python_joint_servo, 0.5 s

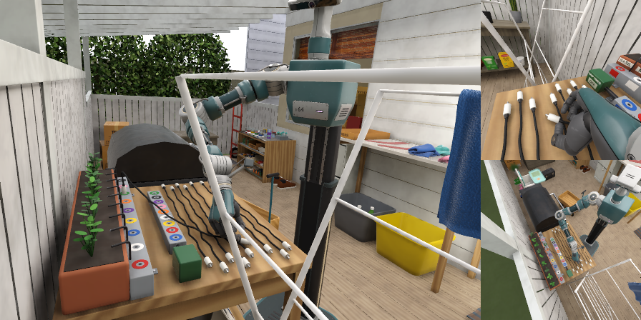R joints 55 40 -92 99 50 -26 56, 474 40 16, -23 44 -87, 90 44 -1, 10, tips 17 29 106, 18 65 108, 7 43 74, -10 40 66, -22 39 60. Torso joints 810. Base. Camera 1053 484 421, -76 -61 -25, -64 77 6
arm.servo_j([0.968, 0.690, -1.613, 1.721, 0.872, -0.451, 0.972])
arm.gripper.move(0.010)
arm.move_thumb(0.017, 0.029, 0.106)
arm.move_index(0.018, 0.065, 0.108)
arm.move_middle(0.007, 0.043, 0.074)
arm.move_ring(-0.010, 0.040, 0.066)
arm.move_little(-0.022, 0.039, 0.060)
torso.move(0.810)
base.move(0.000, 0.000, 0.000)

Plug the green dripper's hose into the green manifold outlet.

arm.servo_j([0.875, 0.652, -1.560, 1.686, 0.727, -0.475, 1.045])
arm.move_middle(0.007, 0.043, 0.075)
arm.move_ring(-0.010, 0.040, 0.065)
arm.move_little(-0.021, 0.039, 0.059)
